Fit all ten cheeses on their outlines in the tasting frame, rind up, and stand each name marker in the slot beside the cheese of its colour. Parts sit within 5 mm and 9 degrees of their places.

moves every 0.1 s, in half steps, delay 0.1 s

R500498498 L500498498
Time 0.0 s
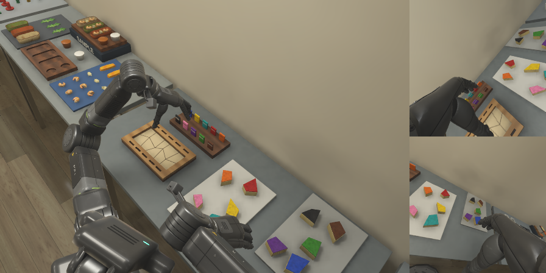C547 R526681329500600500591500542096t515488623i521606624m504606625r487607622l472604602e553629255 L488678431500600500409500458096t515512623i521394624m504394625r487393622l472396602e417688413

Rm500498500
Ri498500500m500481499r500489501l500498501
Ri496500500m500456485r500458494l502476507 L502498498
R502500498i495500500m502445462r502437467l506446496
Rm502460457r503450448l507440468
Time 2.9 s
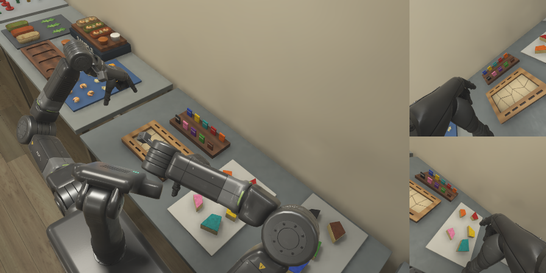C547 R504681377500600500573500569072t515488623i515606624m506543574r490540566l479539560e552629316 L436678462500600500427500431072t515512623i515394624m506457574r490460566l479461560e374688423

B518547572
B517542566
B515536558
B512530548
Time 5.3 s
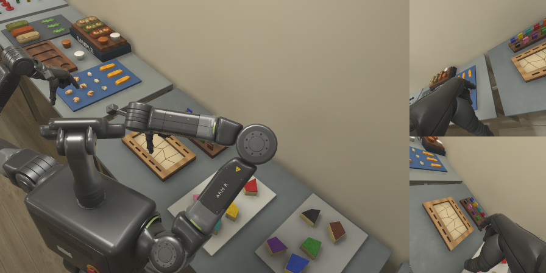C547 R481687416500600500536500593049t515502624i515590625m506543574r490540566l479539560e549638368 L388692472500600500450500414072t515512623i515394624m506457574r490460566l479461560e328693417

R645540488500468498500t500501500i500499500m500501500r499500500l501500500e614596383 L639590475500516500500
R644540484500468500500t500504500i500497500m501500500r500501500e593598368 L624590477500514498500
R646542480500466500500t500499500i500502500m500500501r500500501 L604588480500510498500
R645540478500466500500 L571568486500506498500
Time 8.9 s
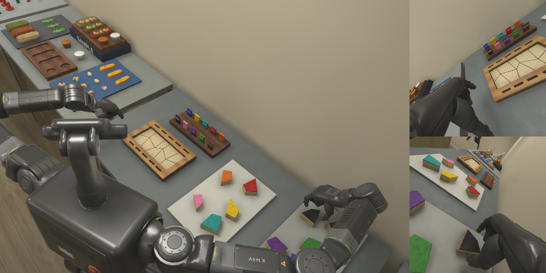C547 R615732383500600500436500577034t515513625i515581626m506544575r490540567l479539560e580685314 L424719466500600500439500421072t515512623i515394624m506457574r490460566l479461560e333671423

R498518500t500501500i500497500m501500500r500500499l499500500
R498508500i499504500m500500501r500500501
Rt499493500i499508500l500500501
Rt500497500i500504500
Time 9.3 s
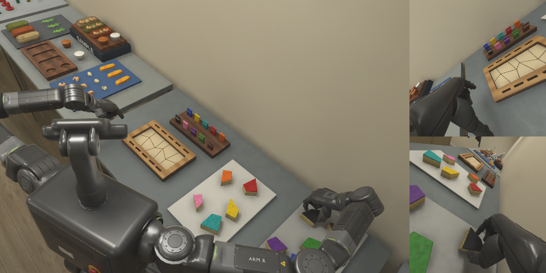C547 R615737383500600500436500577027t515517624i515575625m507543574r490540565l478539559e580687314 L424719466500600500439500421072t515512623i515394624m506457574r490460566l479461560e333671423

Rt500499500i500501500
hold
R500498500t500506500i500495500
R500500498
Rt500505500i500495500
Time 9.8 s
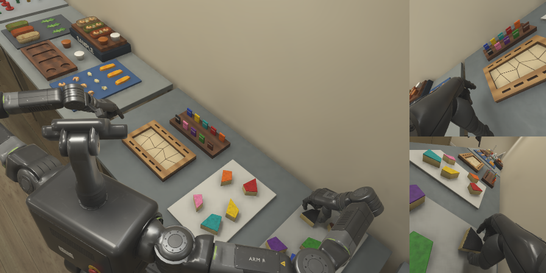C547 R615737383500600500436500577028t515517624i515577625m506544574r490540566l478539560e580687314 L424719466500600500439500421072t515512623i515394624m506457574r490460566l479461560e333671423

Rt500504500i500495500
Rt500504500i500495500
Rt500504500i500495500
Rt500503499i500497499r500500499
Rt501507498i501493498m500500497r500500497l500500498
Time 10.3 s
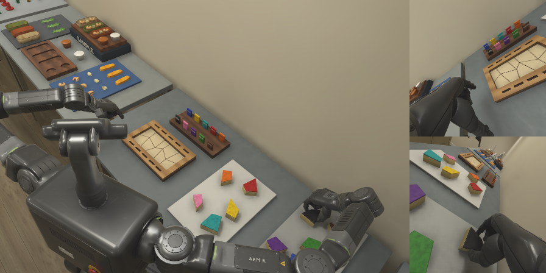C547 R615737383500600500436500577022t515521625i515573626m506544574r490540566l478539560e580687314 L424719466500600500439500421072t515512623i515394624m506457574r490460566l479461560e333671423

R498490500t501508498i501491498l501500497
R498474500t501509499m500500497r500500497
R491456505t500509499m500500497r500500497l501501497
R478442511i501491499m500500497r500500497
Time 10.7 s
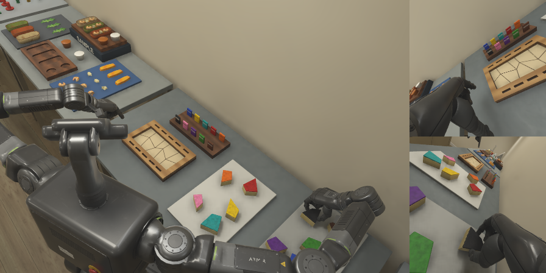C547 R615734383500600500436500577021t515522624i515572625m506544571r490540563l479539557e580686313 L424719466500600500439500421072t515512623i515394624m506457574r490460566l479461560e333671423

R450448523t500509498m500500497r500500497l500500498
R418468537i501490498m500500497r500500497l500500498
R388488551500498500500t501509498m500500497l500500498
R373496559m500500497r500501498l500501498e497496481
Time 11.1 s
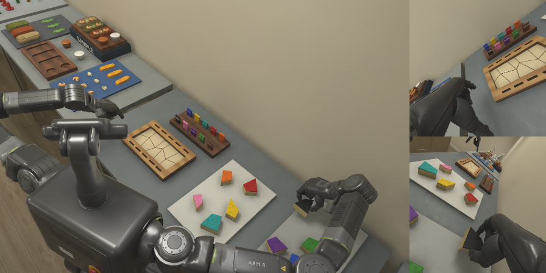C547 R604727388500600500436500576021t515522624i515571625m506544567r490540559l479540554e579685311 L424719466500600500439500421072t515512623i515394624m506457574r490460566l479461560e333671423

R366498562e499492494
R364498564t501510498i501491498m500501498r500501498l500501498 L498500500
R364498564
R364498564500498500500
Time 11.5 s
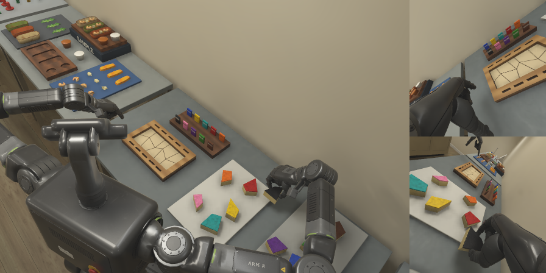C547 R579726400500600499435501576021t515522624i515571625m506544564r490541557l478541551e579684309 L424720466500600500439500421072t515512623i515394624m506457574r490460566l479461560e333671423

R364498564m500501499r499502499l500501500
R362498563e506488559
R362498563502500502500 Le500508502
R364498564
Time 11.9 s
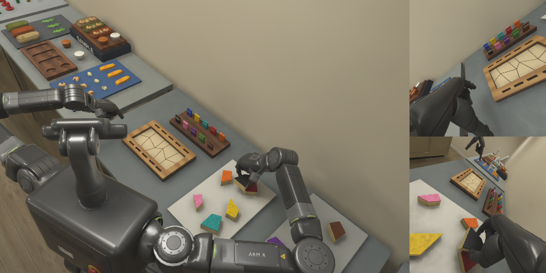C547 R552726412501600499434501575021t515522624i515571625m506545563r490542556l478542551e580683319 L424719466500600500439500421072t515512623i515394624m506457574r490460566l479461560e333671423

R366500562
R366498562502498500500e487482605
R366498562e478478614
R366498562e469476617
